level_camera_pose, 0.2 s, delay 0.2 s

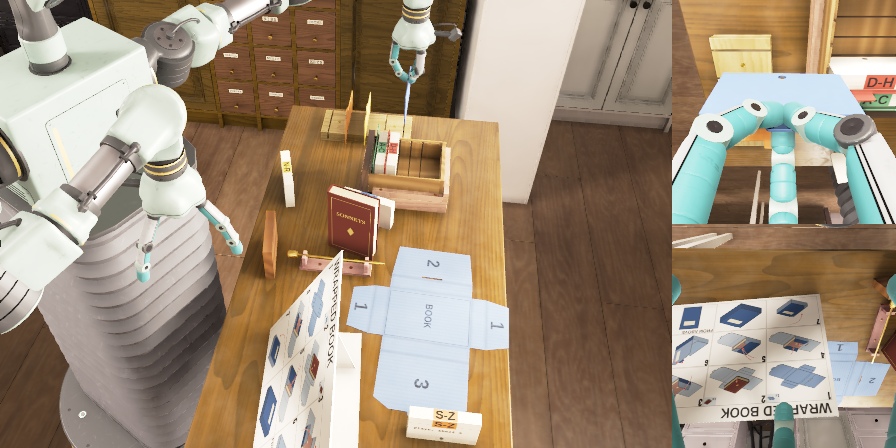R -236 750 686, 0 100 0, 61 0 79, 142, tips 0 -82 147, 71 41 147, -71 41 147. L 170 868 1312, 0 100 0, 37 0 -93, 0, tips 0 6 146, 6 -4 146, -8 -6 146. Base. Camera 1098, 0 72 69, 100 0 0
R441687421500600500561500579142t500500500i500500500m500500500 L543717578500600500537500407000t500500500i500500500m500500500 B500500500

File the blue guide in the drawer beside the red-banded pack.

L540720552500600500537500407000t500489493i487508491m515510490
